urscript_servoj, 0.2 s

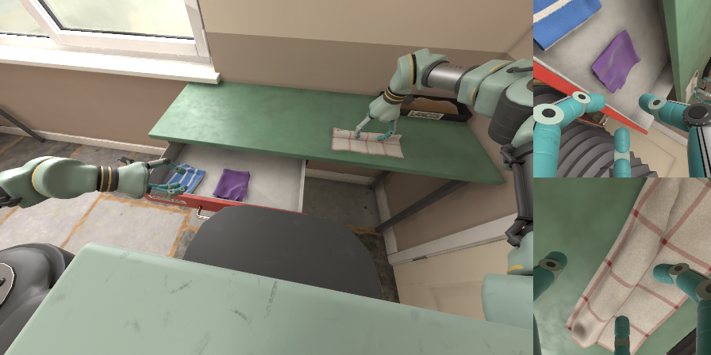R joints 99 25 -124 51 -89 78 -1, 674 -278 778, 12 0 -99, -99 0 -12, 90, tips 0 -70 147, 38 22 146, -39 22 147. L joints 82 104 -106 136 -90 31 -2, 332 323 789, 49 -56 -67, 81 1 59, 41, tips 0 28 147, 25 -14 146, -24 -14 146. Torso joints 219. Base. Head 10 56. Camera 94 14 1242, 55 10 -83, 17 -98 0
servoj([1.7330, 0.4313, -2.1578, 0.8987, -1.5525, 1.3695, -0.0192]) # right
rq_move(93) # right
set_thumb([0.000, -0.070, 0.147]) # right
set_index([0.038, 0.022, 0.146]) # right
set_middle([-0.039, 0.022, 0.147]) # right
servoj([1.4244, 1.8074, -1.8563, 2.3675, -1.5769, 0.5366, -0.0292]) # left
rq_move(182) # left
set_thumb([0.000, 0.028, 0.147]) # left
set_index([0.025, -0.014, 0.146]) # left
set_middle([-0.024, -0.014, 0.146]) # left
set_torso([0.219])
set_base([0.000, 0.000, 0.0000])
set_head([0.1750, 0.9781])

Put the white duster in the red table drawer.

servoj([1.6944, 0.4229, -2.1511, 0.8772, -1.5536, 1.3397, -0.0127]) # right
rq_move(92) # right
set_index([0.039, 0.022, 0.146]) # right
set_middle([-0.039, 0.022, 0.146]) # right
rq_move(181) # left
set_thumb([0.000, 0.029, 0.146]) # left
set_index([0.024, -0.014, 0.146]) # left
set_middle([-0.025, -0.015, 0.146]) # left
